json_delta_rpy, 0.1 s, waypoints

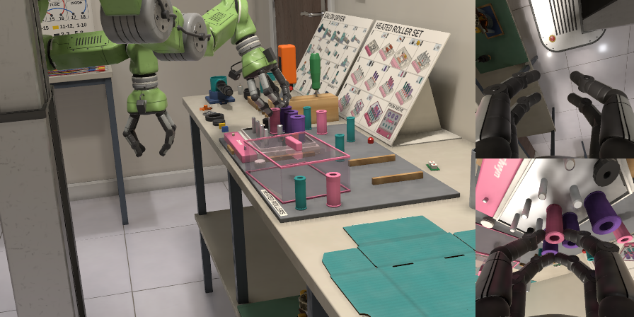R 457 175 894, 33 -33 -88, 71 70 0, 22, tips 18 -19 147, 18 19 146, -18 6 142, -18 -7 142. L 140 183 821, 0 0 -100, -96 26 0, 40, tips 18 28 147, 18 -28 147, -18 -28 147, -18 28 147. Base. Camera 51 -1343 1245, 18 94 -29, 98 -21 -6

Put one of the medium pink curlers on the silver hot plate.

{"right": {"position": {"x": -0.2, "y": 0.3, "z": -8.6}, "rotation": {"roll": 0.0, "pitch": 0.4, "yaw": -0.1}, "grip": 0.06, "thumb": {"thumb_x": 0.0, "thumb_y": 3.0, "thumb_z": -1.0}, "index": {"index_x": 0.0, "index_y": -4.0, "index_z": -1.0}, "middle": {"middle_x": 0.0, "middle_y": -1.0, "middle_z": 0.0}, "ring": {"ring_x": 0.0, "ring_y": 1.0, "ring_z": 0.0}}, "left": {"position": {"x": 0.3, "y": -0.4, "z": -0.1}, "rotation": {"roll": 0.3, "pitch": -0.1, "yaw": 0.5}, "thumb": {"thumb_x": 0.0, "thumb_y": 0.5, "thumb_z": -0.1}, "index": {"index_x": 0.0, "index_y": -0.8, "index_z": 0.0}, "middle": {"middle_x": 0.0, "middle_y": -0.1, "middle_z": -0.1}, "ring": {"ring_x": 0.0, "ring_y": -0.2, "ring_z": 0.2}}}
